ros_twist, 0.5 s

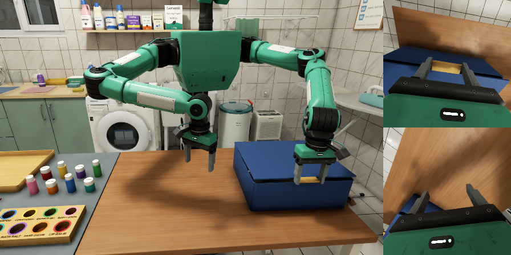R 587 -220 969, 0 0 -100, -82 -57 0, 89. L 762 98 948, 2 -1 -100, -26 -96 0, 70. Base. Camera 1227 -450 1391, -88 28 -39, 30 95 0

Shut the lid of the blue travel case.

right_twist: {linear: {x: 0.000, y: 0.000, z: 0.000}, angular: {x: 0.00, y: 0.00, z: 0.00}}
right_gripper: {position: 0.089}
left_twist: {linear: {x: 0.000, y: 0.000, z: -0.019}, angular: {x: 0.00, y: 0.00, z: 0.00}}
left_gripper: {position: 0.065}
cmd_vel: {linear: {x: 0.000, y: 0.000}, angular: {z: 0.000}}
